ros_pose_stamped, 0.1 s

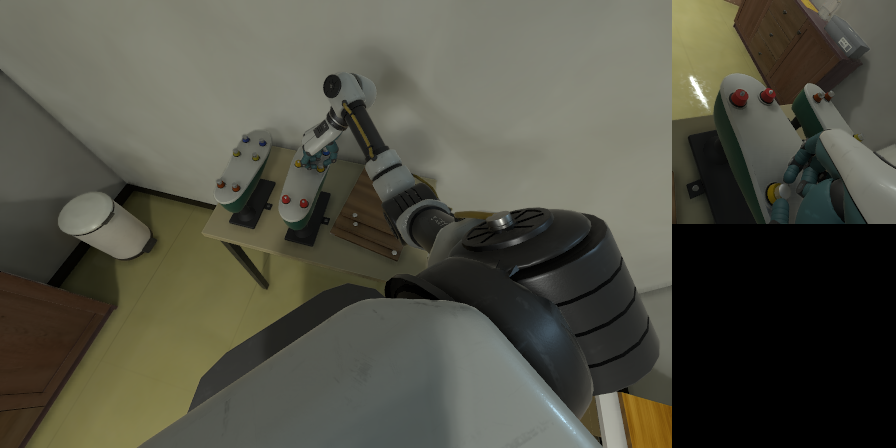R 501 -280 189, 0 0 -100, 22 97 0, 8, tips 18 31 106, 18 64 108, 7 43 74, -10 40 66, -21 39 59. Base. Head -33 61. Camera 47 -40 785, 40 -26 -88, -54 -84 0
pose: {position: {x: 0.5006, y: -0.2803, z: 0.1887}, orientation: {x: -0.112, y: -0.994, z: -0.002, w: 0.001}}
gripper: {position: 0.0079}
thumb: {thumb_x: 0.0179, thumb_y: 0.0306, thumb_z: 0.1061}
index: {index_x: 0.0177, index_y: 0.0635, index_z: 0.1079}
middle: {middle_x: 0.0065, middle_y: 0.0435, middle_z: 0.0742}
ring: {ring_x: -0.0097, ring_y: 0.0404, ring_z: 0.0658}
little: {little_x: -0.0209, little_y: 0.0394, little_z: 0.0592}
base: {forward: 0.0000, left: 0.0000, turn_left: 0.000}
head: {pan: -0.576, tilt: 1.067}

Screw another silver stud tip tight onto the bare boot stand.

pose: {position: {x: 0.5011, y: -0.2801, z: 0.1887}, orientation: {x: -0.113, y: -0.994, z: -0.002, w: 0.001}}
gripper: {position: 0.0029}
thumb: {thumb_x: 0.0179, thumb_y: 0.0356, thumb_z: 0.1061}
index: {index_x: 0.0187, index_y: 0.0585, index_z: 0.1079}
middle: {middle_x: 0.0065, middle_y: 0.0435, middle_z: 0.0743}
little: {little_x: -0.0207, little_y: 0.0395, little_z: 0.0593}
base: {forward: 0.0001, left: 0.0000, turn_left: 0.000}
